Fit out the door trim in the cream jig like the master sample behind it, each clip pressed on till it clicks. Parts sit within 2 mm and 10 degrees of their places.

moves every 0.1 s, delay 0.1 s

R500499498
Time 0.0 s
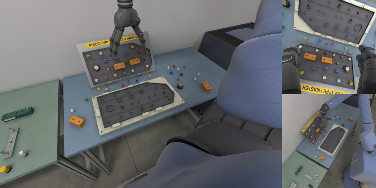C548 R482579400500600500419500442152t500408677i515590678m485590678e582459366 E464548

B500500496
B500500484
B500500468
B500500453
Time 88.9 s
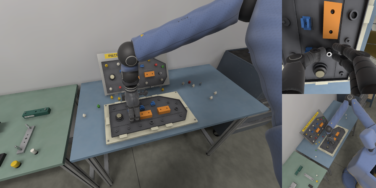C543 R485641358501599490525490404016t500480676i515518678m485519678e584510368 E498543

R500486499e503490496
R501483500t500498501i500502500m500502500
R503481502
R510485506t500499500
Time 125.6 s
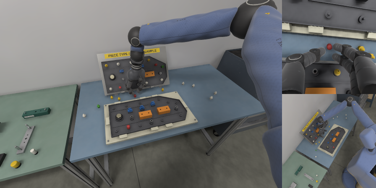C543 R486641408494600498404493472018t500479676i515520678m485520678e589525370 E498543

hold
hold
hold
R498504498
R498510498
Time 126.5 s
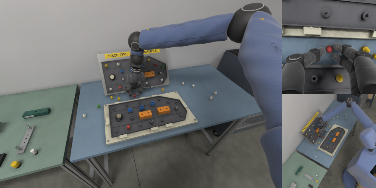C543 R486647408494600498403493475017t500480676i515520678m485519678e589530371 E498543

Rt500504500i500496500m500495500
R499501499t500504500i500496500m500495500
R499501499i500496500m500495500
Rt500499500i500499500m500499500
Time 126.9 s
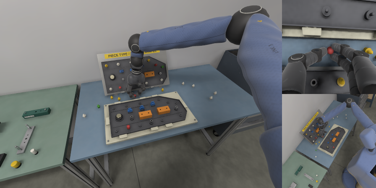C543 R486649409494600498403493475007t500484676i515515678m485513678e589531372 E498543

Rt500502499i500498499m500498499
Rt500504498i500497498m500497498
R499498499t500504499
R499495499i500497499
R499488499t500504499e503493498
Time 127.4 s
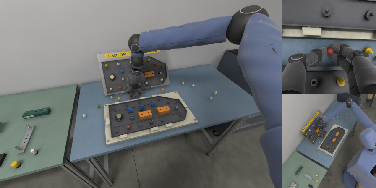C543 R486649409494600498403493475006t500485676i515515677m485512678e589531371 E498543

R499482498e503488497
R499481498
R498485498
R499491500500500500500
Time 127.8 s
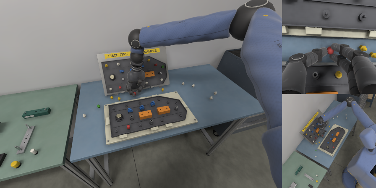C543 R486642408493600498403493475006t500485676i515515678m485512678e589526370 E498543

R499496500
hold
hold
R500493498
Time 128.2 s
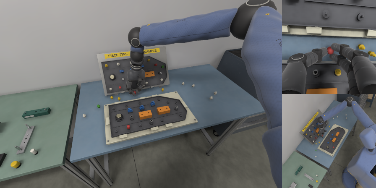C543 R486641409493600498403493475006t500485676i515515678m485512678e589526370 E498543

R502486497
R510480495e508477492
R520480492e516471488
R531486488e528481486
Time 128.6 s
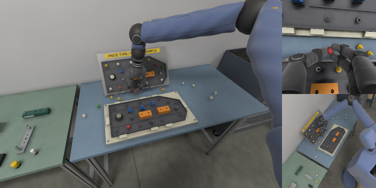C543 R490635407493600499403493475006t500485676i515515678m485512678e593517367 E498543

R540494486e538496486
R546499484e544502484
R550499482e548501480
R551499480e547502478
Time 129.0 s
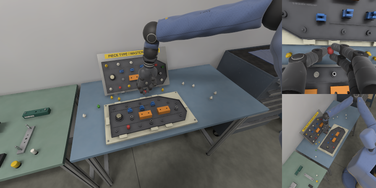C543 R509634401493600499403493475006t500485676i515515678m485512678e611516359 E498543

R551499480e547502476
R548499482e543503476
R546499484e542504475
R540499486e536504477
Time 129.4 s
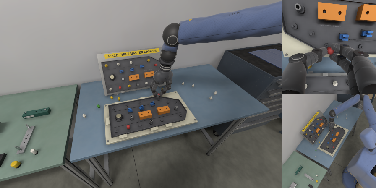C543 R527634394493600499403493475006t500485676i515515678m485512678e625516352 E498543

R532500488e528503481
R522503491
R515505493
R507508496500500499500
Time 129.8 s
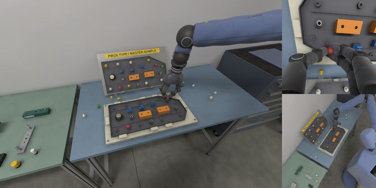C543 R540635390493600498403493475006t500485676i515515678m485512678e638517343 E498543

R502509498
R499507499
R499503499
R499501499
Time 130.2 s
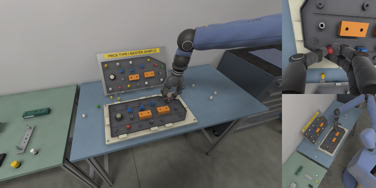C543 R541639390494600498403493475005t500485676i515515678m485512677e639519343 E498543

hold
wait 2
R499500499
R499502500
R499503500
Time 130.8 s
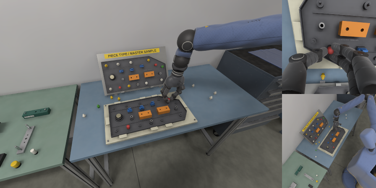C543 R541639390494600499403493475005t500485676i515515678m485512677e639520343 E498543

R499502499
R499502499
R499503499
hold
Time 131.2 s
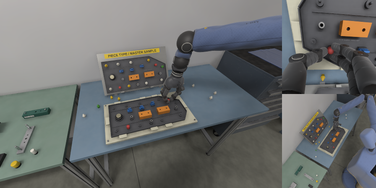C543 R541641390494600498403493475005t500485676i515515678m485512677e639521344 E498543

hold
hold
R499502499t500506498i500494498m500497499
R499505499t500514493i500488495m500490496
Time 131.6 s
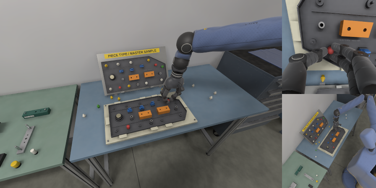C543 R541642390494600499403493475005t500485676i515515678m485512677e639521344 E498543

R499507499t500523488i500481491m500483493
R500509499t500525487i500479491m500481492
R499510499i500479491m500483493
R499510499t500523488i500480492m500482492
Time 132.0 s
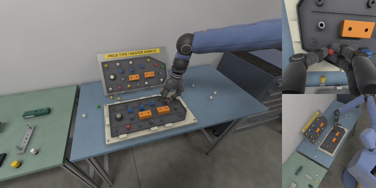C543 R541643390493600499403493475000t500488674i515513676m485509676e639523345 E498543

R499510499
hold
hold
R499504499t500512495i500490496m500492496
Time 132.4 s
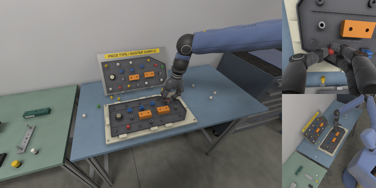C543 R541643391493600498403493475000t500489674i515514676m485506676e639523345 E498543

R499500498t500499500i500499500m500501500e499499500
R498499498t500498500i500501500m500502500e499498500
R498498498t500497500i500502500m500503500
R498495498
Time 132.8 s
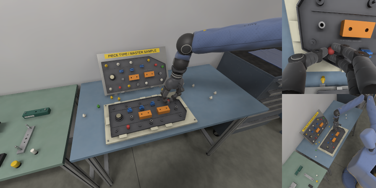C543 R541643390494600498403493475003t500486674i515515677m485507676e638522344 E498543

R499491498
R499486499t500501500m500502500
R499483499t500502500
R500480500i500499500
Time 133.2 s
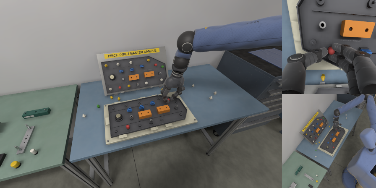C543 R541639390494600499403493475005t500486674i515517677m485509676e639520343 E498543

R502480502
R509485508
R517492514e508499493
R528496521i500497499e512500490
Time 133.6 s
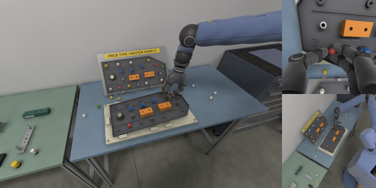C543 R545634393494600498403494475005t500487674i515518677m485511676e641517341 E498543

R535497527i500496499m500499499e514502489
R540497531e513504490
R542497533i500496499e512504491
R541498532501500500500i500496499e509504493
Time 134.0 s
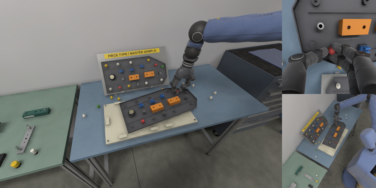C543 R561634406493600498403493475004t500487674i515517677m485510676e645518337 E498543

R541498533501500500500m500499499e507504495
R541497533e504502497
R542497533m500499500
R540497532501500500500m500499500
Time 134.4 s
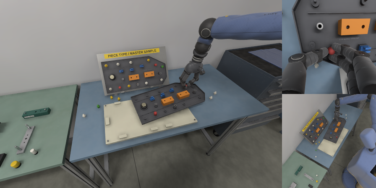C543 R579634420493600498404492475004t500487674i515516677m485510676e647519335 E498543

R538498529
R534500526
R528502522i500497498e494504507
R519508515i500497498e494506508
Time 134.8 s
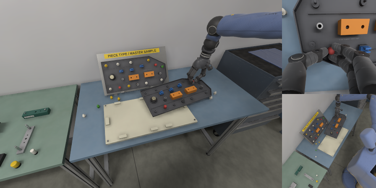C543 R592634430492600498404492475003t500487674i515516677m485509676e647520336 E498543

R511513509e496509507
R505514503t500500499e498510505
R502509500
R500502499
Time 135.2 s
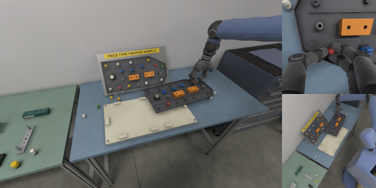C543 R596640434492600498404492475004t500486674i515516676m485509676e646522338 E498543

hold
R499500499500500500500t500501500
hold
Ri500498500m500501500
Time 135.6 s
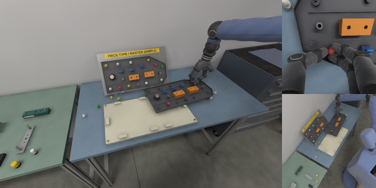C543 R597640434492600498404492474003t500486674i515515676m485509676e646523338 E498543

hold
Rt500494503i500503502m500504503
R499499499i500504502m500501503
R499498499500500501500i500504502m500500502
R499497499m500498501
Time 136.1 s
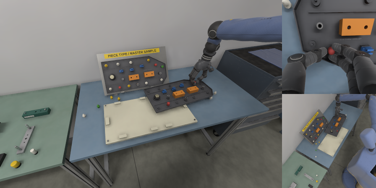C543 R597640434492600498404492474009t500481676i515517677m485509677e646523338 E498543

R500496499499500501500t500507498i500497499m500497499
R500493499t500517493i500487495m500489495
R499491499499500501500t500526487i500479491m500482490
R499490499t500522488i500480491
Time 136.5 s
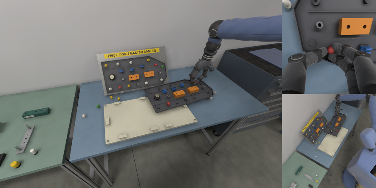C543 R597639434491600497404490475003t500486675i515517677m485506677e646523338 E498543

R499490498t500518491i500480492m500490495
R499491499t500513495i500483494m500495499
R499492499t500515493i500481493m500493497
R499493499t500518491i500478491m500491496
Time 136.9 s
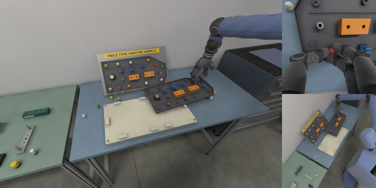C543 R597636434490599497404489475000t500489674i515518678m485499674e646521337 E498543

Rt500520489i500477490m500489494
hold
Rt500521489i500476489m500489494
hold
R499499499
R499502499i500475489
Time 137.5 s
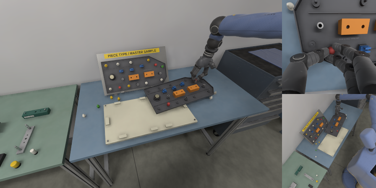C543 R597635434490599497404490475000t500490674i515518678m485499674e646521337 E498543

R499504499
R499504499
R498504498501500499500
R498504498
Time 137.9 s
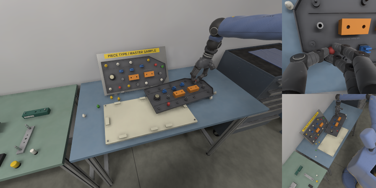C543 R597637434490599496404489475000t500490674i515517678m485499673e646522337 E498543

R498503498501500499500
R499501499501500499500
R499500499
R499500499t500519491i500478491m500490495
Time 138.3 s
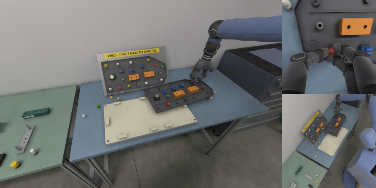C543 R596640434491600498404491475000t500489674i515517678m485499673e646523337 E498543

R499500499500500499500t500509496i500490496m500495498
Rt500499500i500501500m500501500
Rt500498500i500502500m500502500
Rt500498500i500502500m500503500
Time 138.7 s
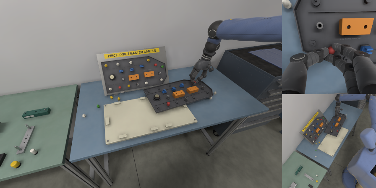C543 R596640434492600498404492475000t500488675i515518678m485499674e646523338 E498543

Rt500497500i500503500m500505500
Rt500490501i500509500m500519502
Rt500489501i500512500m500528504
Rt500490501i500511500m500531505
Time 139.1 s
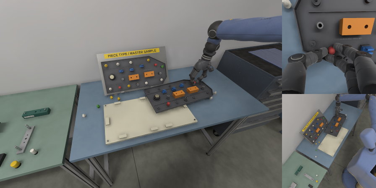C543 R596640434492600498404492475013t500481675i515524678m485508674e646523338 E498543

Ri500502500m500521503
Rt500497501i500495500m500504502
Rm500496500
Rm500494500
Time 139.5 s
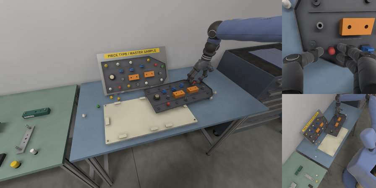C543 R596640434492600498404492475033t500474676i515528678m485531678e646523338 E498543

Rm500496500
hold
hold
R499496499
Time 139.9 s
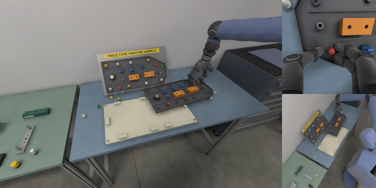C543 R596640434492600498404492475030t500473677i515526678m485526678e646523338 E498543

R499494499
R499490499
R499485498t500498500i500502500m500502500e498494500
R499481499501497500500t500490500i500510500m500510500e498491499
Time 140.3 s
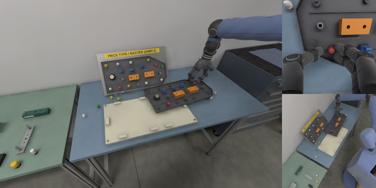C543 R597637434492600498404492475030t500473677i515526678m485526678e646522337 E498543

R499480499501493500500t500482500i500518500m500518500e497489499
R497482497501488500500t500476500i500524500m500524500e496491501
R494483496501484499500t500479500i500521500m500521500
R491488494502481499500i500514500
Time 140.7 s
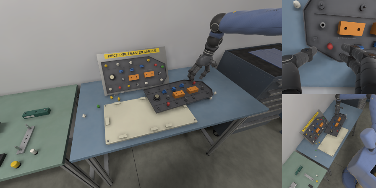C543 R596630433493600498409493460077t500449677i515549678m485549678e645517336 E498543

R488492492502481499500
R484496489501481499500
R480498487501481499500
R476498485501481499500
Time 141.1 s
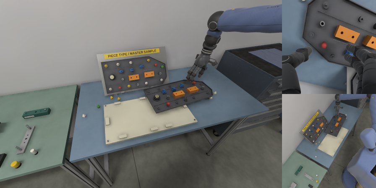C543 R590629429495600499423495436089t500443677i515555678m485555678e644514336 E498543

R473498483501481500500e495493501
R471498482501481500500e494493502
R471498481501481499500
R471498480501481499500
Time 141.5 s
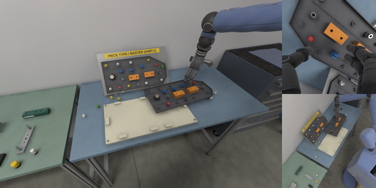C543 R580628423496600499441496419089t500443677i515555678m485555678e643511336 E498543

R471498481501482500500
R471498481501482500500
R472498482501481500500
R475498484501481499500e491494505
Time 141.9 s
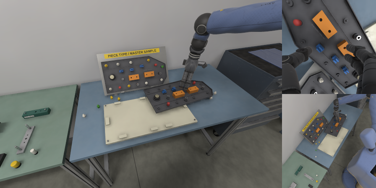C543 R569628416497600500465499406089t500443677i515555678m485555678e641509337 E498543

R477499485500481499500e490493505
R480499486500481500500e491495505
R482500488500481500500
R485502490501481499500
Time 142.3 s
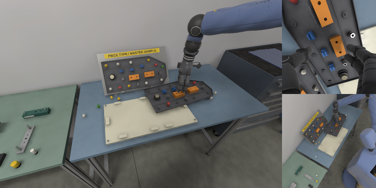C543 R559629410498600500496499400089t500443677i515555678m485555678e636505339 E498543

R488506492501482499500
R492508494500481499500
R495508496500481500500
R497506498501484500500
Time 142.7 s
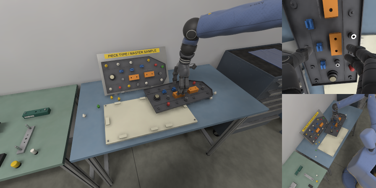C543 R556632408499600499523500403089t500443677i515555678m485555678e634504341 E498543

R498504498501489500500
R499501499500494499500e501507503
R499499499
R499498499500499500500
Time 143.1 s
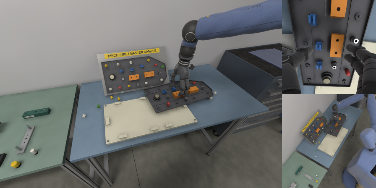C543 R556634408500600500534500406089t500443677i515555678m485555678e634505342 E498543

R499498499
hold
hold
R499502499
R499505499
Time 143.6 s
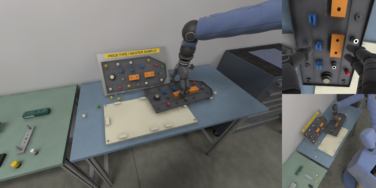C543 R556634407500600500534500406089t500443677i515555678m485555678e634506342 E498543

R499508499
R499509499
R499508499
R499506499
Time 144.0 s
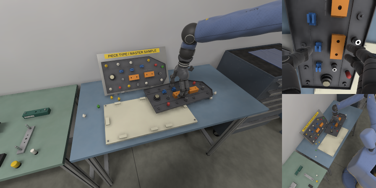C543 R556638407500600500534500406089t500443677i515555678m485555678e634509343 E498543

R499504499
hold
R499500499
Rt500501500i500498500m500499500
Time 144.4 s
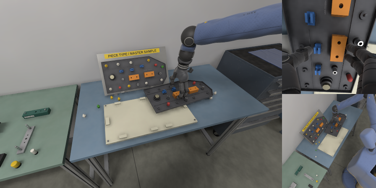C543 R556640407500600500534500406089t500443677i515555678m485555678e634509343 E498543

Rt500504500i500495500m500495500
hold
Rt500504500i500495500m500495500
Rt500504500i500495500m500495500
Rt500505500i500495500m500500499
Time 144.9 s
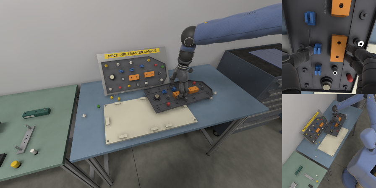C543 R556640407500600500534500406080t500447677i515550678m485550678e634510343 E498543

Rt500505500i500501500m500501500
Rt500503500i500498500m500497500
Rt500509498i500491499m500491499
Rt500517497i500484498m500484498
Rt500522496i500481498m500482498
hold
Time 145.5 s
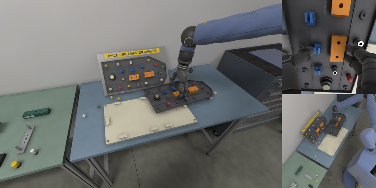C543 R556640407500600500534500406074t500451676i515548678m485548678e634510343 E498543

Rt500523496i500480497m500481498
hold
Ri500481497
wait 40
R499497499
hold
R499495499
R499494499
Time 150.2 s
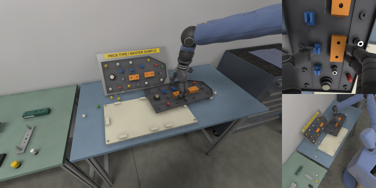C543 R556639407500600500534500406074t500451676i515548678m485548678e634509343 E498543

R499492499
R499491499
R499490499
R499490499
